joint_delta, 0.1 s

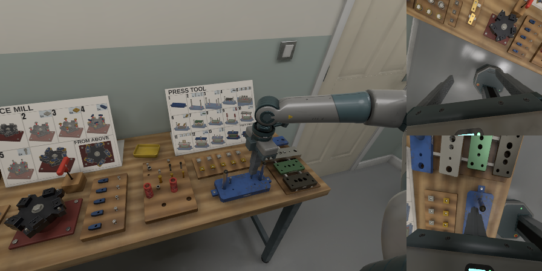R joints 101 68 -112 118 -93 77 -33, 500 -395 886, 1 0 -100, -99 13 -1, 0. L joints 110 75 -77 127 -65 112 -98, 390 403 1125, -1 -1 -100, 41 -91 0, 128. Torso joints 679. Base. Camera 131 -32 1418, 73 -32 -60, -39 -92 0

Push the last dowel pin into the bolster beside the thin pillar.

R485497493494492488498501 L501496500497501502501500 T499 B500500500
